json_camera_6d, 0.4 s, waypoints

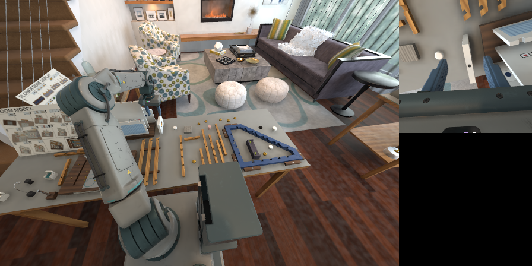R -280 -121 828, 0 66 75, -100 -1 1, 56. Base. Head -97 49. Camera 739, 0 -66 -75
{"arm": {"position": [-0.280, -0.121, 0.828], "rotation": [-0.015, 0.747, -0.665, -1.000, -0.013, 0.007], "gripper": 0.056}, "base": [0.000, 0.000, 0.000], "head": [-1.692, 0.849]}

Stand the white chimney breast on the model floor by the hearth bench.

{"arm": {"position": [-0.253, -0.116, 0.858], "rotation": [0.097, 0.748, -0.656, -0.995, 0.073, -0.063], "gripper": 0.056}, "base": [0.000, 0.000, 0.000], "head": [-1.691, 0.849]}
